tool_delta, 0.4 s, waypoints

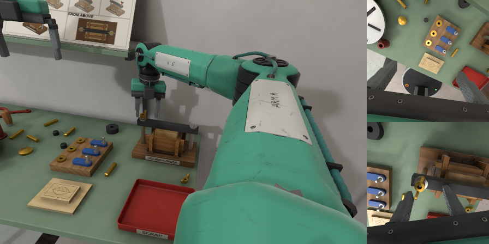R -100 331 612, -6 100 1, 98 5 21, 55. L -377 130 509, 0 100 0, 99 0 17, 110. Camera 503, 5 50 86, 100 -10 0

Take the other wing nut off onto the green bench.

R513486508500500500489 L499500500500500500500
